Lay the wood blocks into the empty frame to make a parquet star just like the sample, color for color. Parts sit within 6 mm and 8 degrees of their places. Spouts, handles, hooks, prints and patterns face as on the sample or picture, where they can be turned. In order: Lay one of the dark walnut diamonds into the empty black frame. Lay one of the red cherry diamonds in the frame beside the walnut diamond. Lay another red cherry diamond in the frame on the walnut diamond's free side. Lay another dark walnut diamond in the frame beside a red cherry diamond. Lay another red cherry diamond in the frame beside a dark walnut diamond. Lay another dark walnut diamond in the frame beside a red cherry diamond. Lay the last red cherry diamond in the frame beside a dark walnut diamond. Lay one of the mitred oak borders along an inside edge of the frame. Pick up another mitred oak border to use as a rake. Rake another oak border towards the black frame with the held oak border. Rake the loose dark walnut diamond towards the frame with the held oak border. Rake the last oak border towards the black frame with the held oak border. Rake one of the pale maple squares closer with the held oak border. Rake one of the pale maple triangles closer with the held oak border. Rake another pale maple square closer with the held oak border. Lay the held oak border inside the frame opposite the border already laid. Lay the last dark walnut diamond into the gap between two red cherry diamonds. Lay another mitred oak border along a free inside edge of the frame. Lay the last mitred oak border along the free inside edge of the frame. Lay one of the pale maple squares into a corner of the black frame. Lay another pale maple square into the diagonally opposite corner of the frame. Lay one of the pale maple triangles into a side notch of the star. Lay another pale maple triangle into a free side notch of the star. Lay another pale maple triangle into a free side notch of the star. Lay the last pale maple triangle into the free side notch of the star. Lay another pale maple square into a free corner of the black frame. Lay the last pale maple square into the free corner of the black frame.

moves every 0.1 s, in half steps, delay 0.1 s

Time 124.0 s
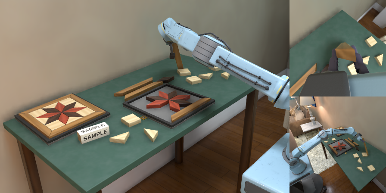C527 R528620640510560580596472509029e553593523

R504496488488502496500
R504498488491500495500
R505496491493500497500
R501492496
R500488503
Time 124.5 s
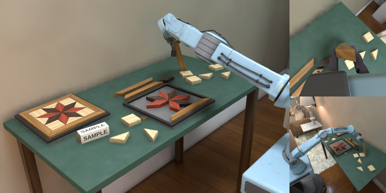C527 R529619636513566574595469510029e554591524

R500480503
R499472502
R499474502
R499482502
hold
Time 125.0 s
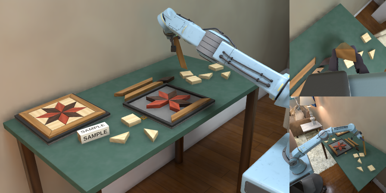C527 R529613637513566574595469510029e557590527

hold
R500498500
hold
hold
R497500495498498499500
R489500488496494499500
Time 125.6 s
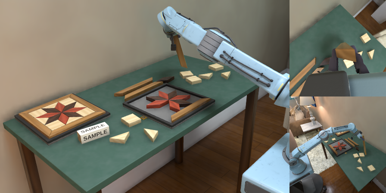C527 R529613637513566574595469510029e557590527

R480498476491490498500
R474498466488486498500
R464498453483482499500
R455496441478478495500e490478474
R457494435477476494500e489476473
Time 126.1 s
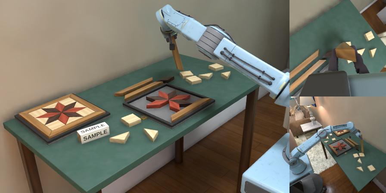C527 R523613630506573568592470524029e556585522

R460494432477476494500
R467492432478476492500
R468492431479474491500
R471490431479476491500
R474488430479476491500
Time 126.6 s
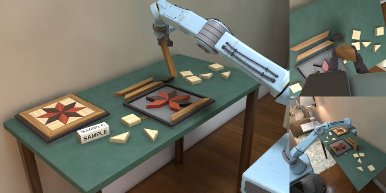C527 R511611609497587549580472553029e553577513

R478490428479474488500
R482492427480474486500
R484498428480474484500
R488502429480474484500
R492506430481474482500
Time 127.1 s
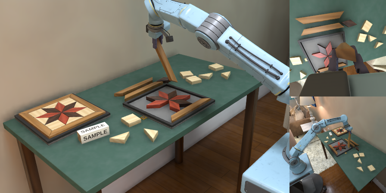C527 R506609591498595533563476573029e552572508

R497508431482474481500
R500512433484472479500
R503518436484472479500
R506516435485472477500
R509516441486470476500e485496465
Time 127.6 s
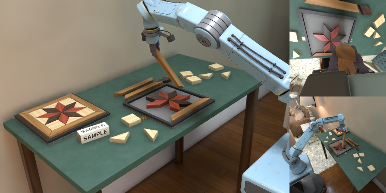C527 R505612573510598517538480590029e550568500

R511520445487470474500
R511528448489470473500
R514536454491470472500
R513544459494470472500
R512546466495470471500
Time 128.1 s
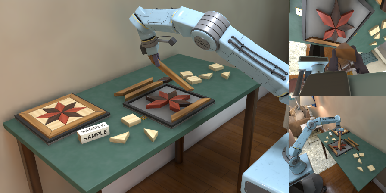C527 R509621557531594512503486599029e545568488

R511544470495470471500
R510542475498470470500
R509542479499468469500
R503544484502466468500
R499544489505468468500
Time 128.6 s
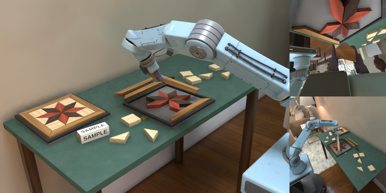C527 R511632550550584521474492596029e541572482

R495548493507468469500
R491550498510468472500
R484548500511468473500
R479544501513468472500e470560463
R478538502512474476500
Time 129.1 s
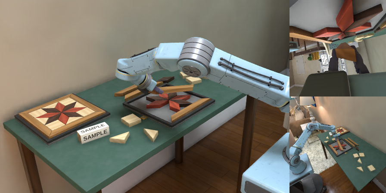C527 R509645549562565544444497583029e533584473

R479528501511480483500
R486516502508486491500
R490510500505492494500
R497504500503496497500
R499502502
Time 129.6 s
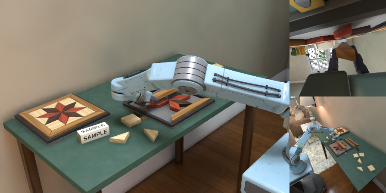C527 R505652549561552559431500572029e529594468

hold
hold
R500506500
R502512501
R502516501
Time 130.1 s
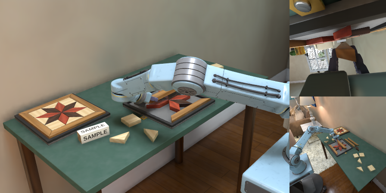C527 R504652549561552560430500571029e529594468

R500516500
R498514499
R500510500
hold
hold
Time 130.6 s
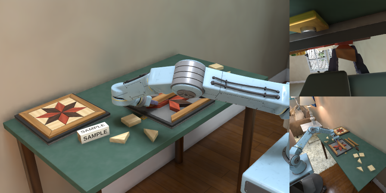C527 R504656549561552560430500571029e528597468

hold
R500500500500500500510
R500500500500500500505
hold
hold
R501496498
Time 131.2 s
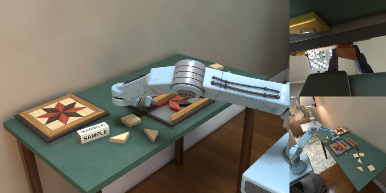C527 R504656549561552560430500571034e528597468

R501486498
R503476500499500502500
R504468501496500505500
R508470506487500513500
R514482514477500522500
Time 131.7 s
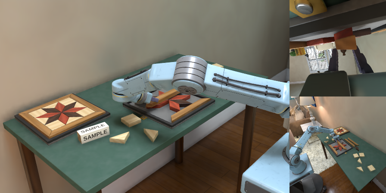C527 R505652549560554559430500571034e529592468

R522492523465500534507
R529498528456500544500
R532500531451500551500
R532500531451500551500e580422592
R527498530454500548500e581440594
